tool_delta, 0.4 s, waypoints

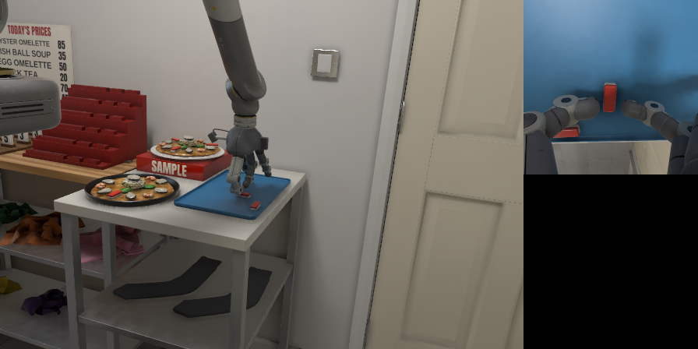R -29 351 1074, 2 100 5, 33 -5 94, 25, tips 0 -25 158, 30 121 161, 0 23 160, -30 125 157. Base. Camera 379, 2 27 96, 100 -6 0

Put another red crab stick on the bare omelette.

R500500510500500501487t500506500i500504496m500492500r500500501 B500500500
